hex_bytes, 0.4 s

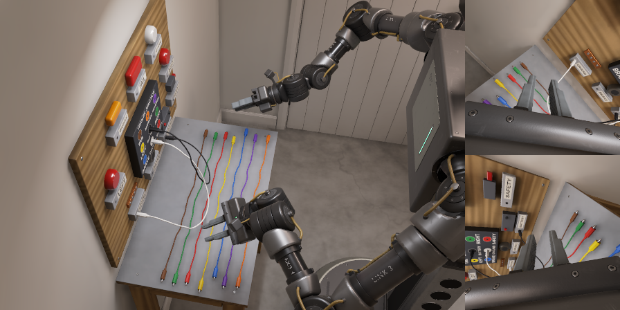R 28 1181 1168, -92 39 -4, 32 82 48, 23. L -50 1126 651, -80 60 0, -28 -38 88, 23. Base. Camera 2198, 1 78 63, 100 -1 0

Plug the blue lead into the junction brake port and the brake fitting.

6968FD7C34C79616D5CAC5C06F39029E5857810CAA800800800
